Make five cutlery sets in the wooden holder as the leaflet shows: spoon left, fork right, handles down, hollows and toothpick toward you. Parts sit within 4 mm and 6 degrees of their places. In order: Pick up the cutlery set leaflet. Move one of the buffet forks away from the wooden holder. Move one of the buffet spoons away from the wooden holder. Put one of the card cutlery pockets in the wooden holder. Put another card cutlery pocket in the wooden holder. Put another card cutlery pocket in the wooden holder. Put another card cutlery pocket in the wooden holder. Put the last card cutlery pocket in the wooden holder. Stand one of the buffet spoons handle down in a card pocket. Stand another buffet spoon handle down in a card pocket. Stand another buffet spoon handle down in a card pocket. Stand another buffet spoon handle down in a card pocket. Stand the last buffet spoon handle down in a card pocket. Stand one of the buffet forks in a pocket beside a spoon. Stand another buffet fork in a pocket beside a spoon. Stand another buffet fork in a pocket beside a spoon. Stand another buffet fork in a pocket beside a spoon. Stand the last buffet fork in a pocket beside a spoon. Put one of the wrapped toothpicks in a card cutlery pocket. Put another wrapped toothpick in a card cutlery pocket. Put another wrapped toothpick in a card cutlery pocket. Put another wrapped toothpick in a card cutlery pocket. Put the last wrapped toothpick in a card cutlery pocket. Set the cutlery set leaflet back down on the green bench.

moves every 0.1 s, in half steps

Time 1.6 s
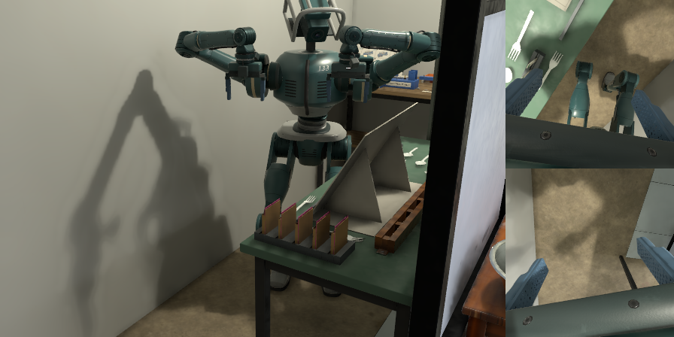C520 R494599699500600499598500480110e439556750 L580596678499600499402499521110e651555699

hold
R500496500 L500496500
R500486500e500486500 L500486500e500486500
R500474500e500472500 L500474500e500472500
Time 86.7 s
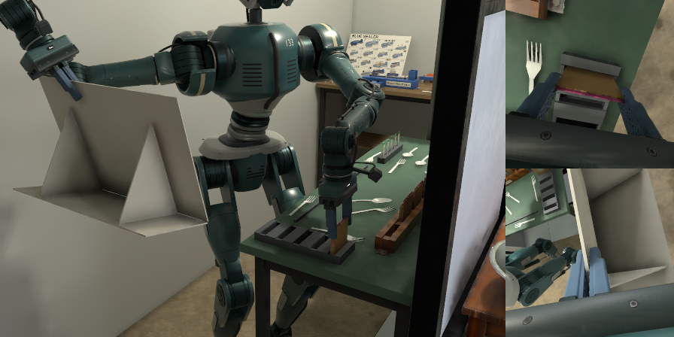C520 R406559528557581488446526420003e379562594 L552637521507600495445500416072e577577593

L506450504
L537448520
L570462538e584488531
L591474547e596492544
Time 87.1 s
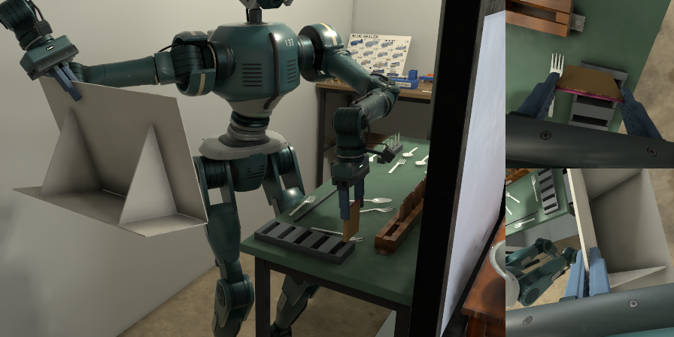C520 R406559528557581488446526420003e379562594 L562627526508600494445499416072e588574596

L597486550e589498551
L599496548e581502557
L596502544e567502552
L578510529e546502541
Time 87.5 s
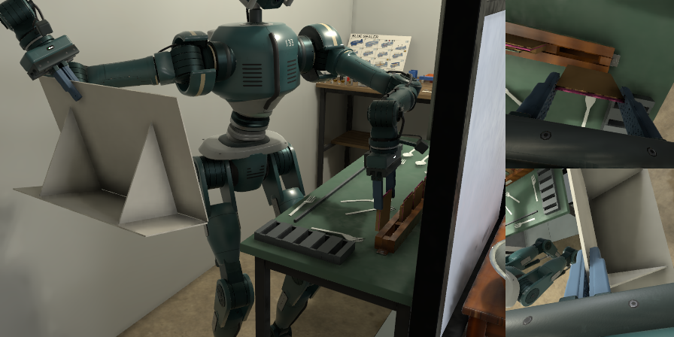C520 R406559528557581488446526420003e379562594 L583626536507600494445499416072e606574607

L553514513
L528510506
hold
hold
hold
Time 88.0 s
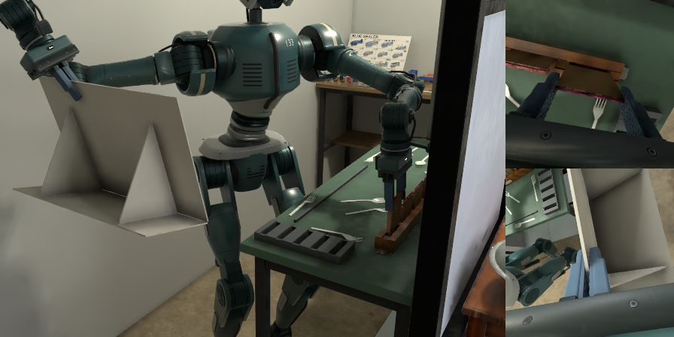C520 R406559528557581488446526420003e379561594 L588628537507600495445500416072e609574610

L500502498502500498500
L500504498502500496500
L500508498502500496500
L500510498502500496500
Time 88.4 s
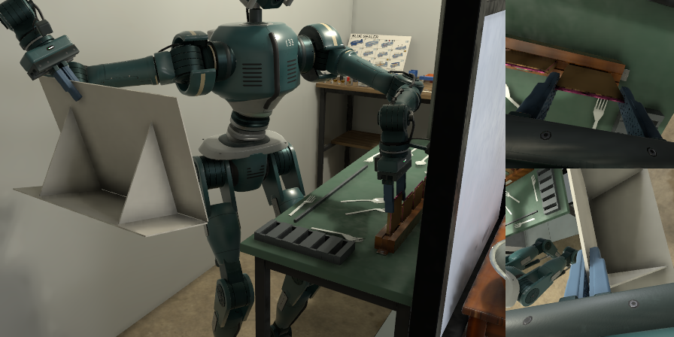C520 R406559528557581488446526420003e379561594 L588629536509599496445502416072e608574609

L500510500
L500510500500500502500
L500512500498500504500
L502514502496500504500
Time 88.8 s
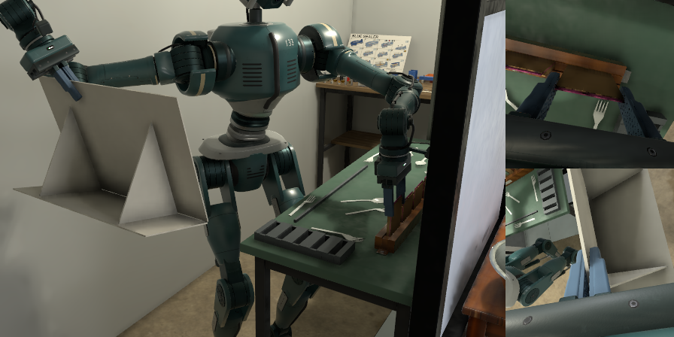C520 R406559528557581488446526420003e379561594 L588631536509600496445502416072e607576609

L502516502496500502500
L500518502
L500520500
L500518500
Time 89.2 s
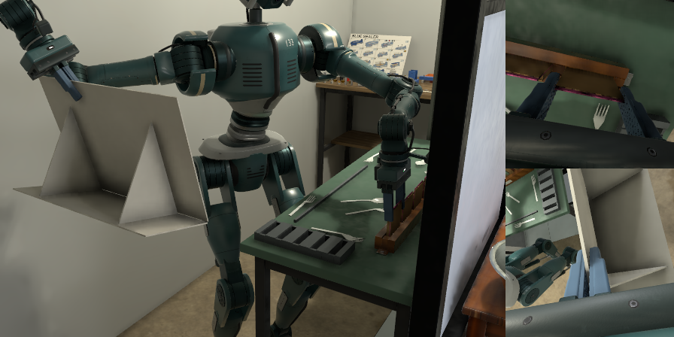C520 R406559528557581488446526420003e379561594 L588635536508600495445500416072e607578610

L500512500
hold
hold
hold
L500498500500500500510
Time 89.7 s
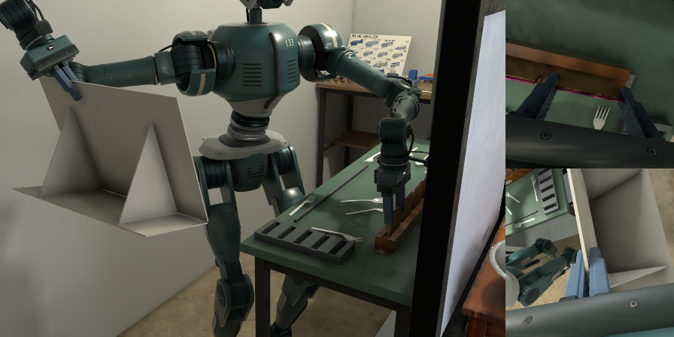C520 R406559528557581488446526420003e379561594 L588637536508600495445500416072e607578610

L500498500500500500507
hold
hold
L500492502
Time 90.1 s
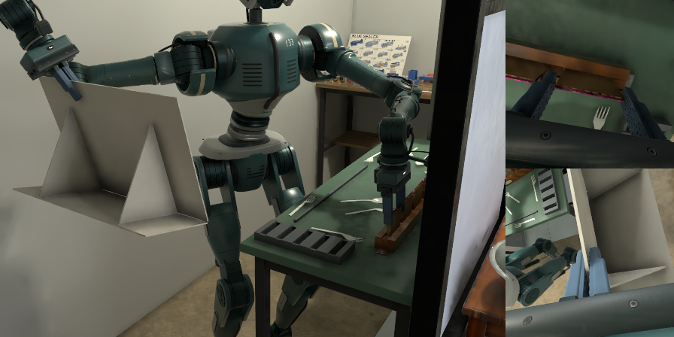C520 R406559528557581488446526420003e379561594 L588636536508600495445500416079e607578610

L500474502
L500458502
L498452502
L483448511
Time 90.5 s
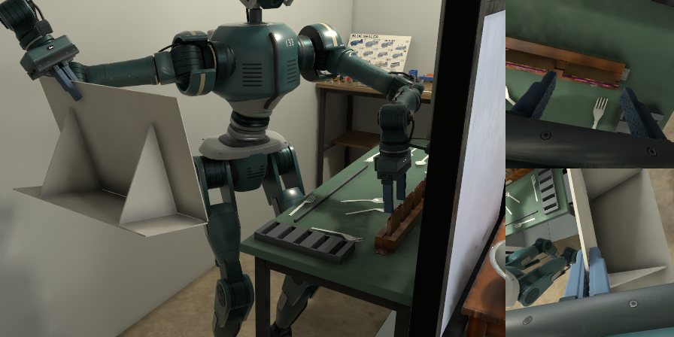C520 R406559528557581488446526420003e379561594 L587627537508599494445500416079e608575610

L463446524e512476503
L444448537
L433454544
L431460544
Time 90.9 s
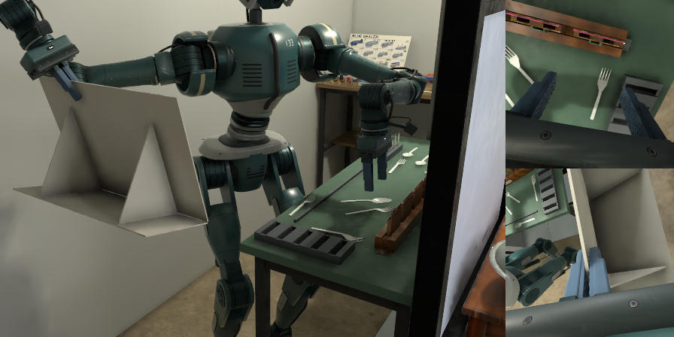C520 R406559528557581488446526420003e379562593 L575617545509599494445500416079e610572611

L433466544
L442474539
L456482530e498486494
L473488518e500480494
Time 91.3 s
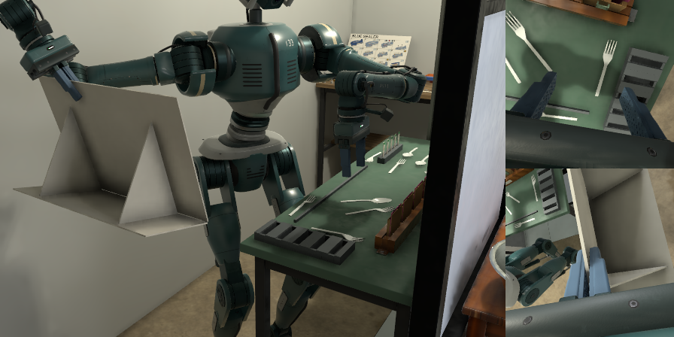C520 R406559528557581488446526420003e379562593 L563611553509599494445500416079e610570610

L490496507e500492498
hold
hold
L500500500
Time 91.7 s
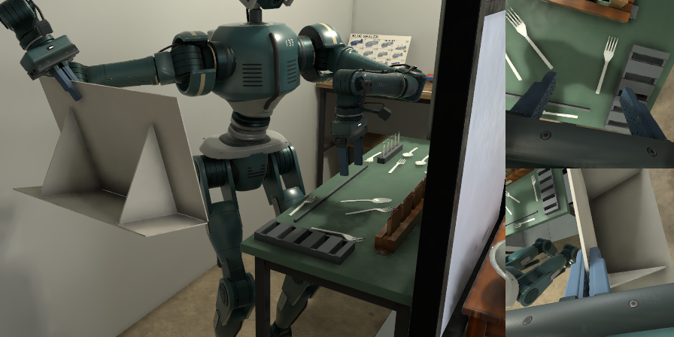C520 R406559528557581488446526420003e379562593 L563611553508599495445500416079e610569609

B500500505
B500500518
B499501536
B499501551
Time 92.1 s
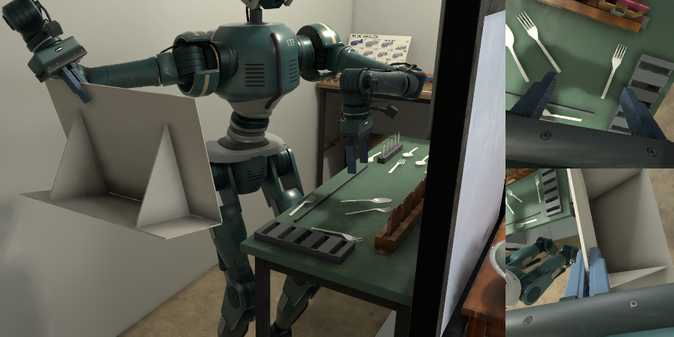C520 R415559522558581492452526416003e382562587 L570611558509600495451500413079e612569615

B499501559
B499500559
B499500552
B499500539
